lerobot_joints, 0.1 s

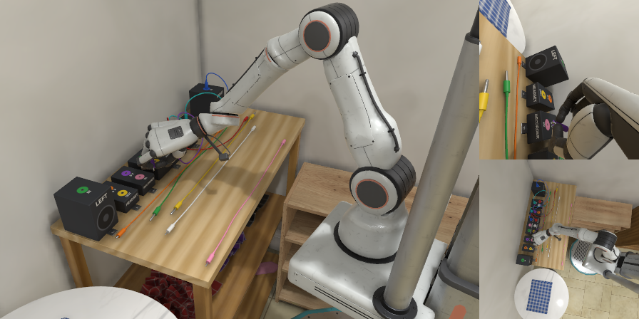R joints 2 24 116 -61 -47 20, 714 128 929, 60 6 -80, 30 91 30, 0, tips 26 53 155, 27 78 157, 9 65 89, -14 62 79, -31 59 72. Torso joints 503. Base. Camera -112 773 1620, 50 -67 -55, -80 -60 1
{"j1.pos": 2.2, "j2.pos": 24.3, "j3.pos": 115.6, "j4.pos": -60.7, "j5.pos": -47.1, "j6.pos": 20.2, "grip.pos": 0, "thumb_x.pos": 26.0, "thumb_y.pos": 53.0, "thumb_z.pos": 155.0, "index_x.pos": 27.0, "index_y.pos": 77.9, "index_z.pos": 157.3, "middle_x.pos": 9.5, "middle_y.pos": 64.5, "middle_z.pos": 88.8, "ring_x.pos": -14.2, "ring_y.pos": 61.6, "ring_z.pos": 79.1, "little_x.pos": -31.5, "little_y.pos": 59.5, "little_z.pos": 71.6, "t1.pos": 502.8, "forward.pos": 0.0, "left.pos": 0.0, "turn_left.pos": 0.0}

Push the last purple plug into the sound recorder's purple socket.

{"j1.pos": 4.6, "j2.pos": 22.2, "j3.pos": 118.1, "j4.pos": -68.8, "j5.pos": -46.6, "j6.pos": 40.2, "grip.pos": 0, "thumb_x.pos": 28.9, "thumb_y.pos": 73.9, "thumb_z.pos": 143.0, "index_x.pos": 30.0, "index_y.pos": 58.9, "index_z.pos": 145.3, "middle_x.pos": 9.5, "middle_y.pos": 64.5, "middle_z.pos": 88.1, "ring_x.pos": -14.4, "ring_y.pos": 61.8, "ring_z.pos": 79.0, "little_x.pos": -30.9, "little_y.pos": 59.4, "little_z.pos": 71.6, "t1.pos": 502.8, "forward.pos": 0.0, "left.pos": 0.0, "turn_left.pos": 0.0}
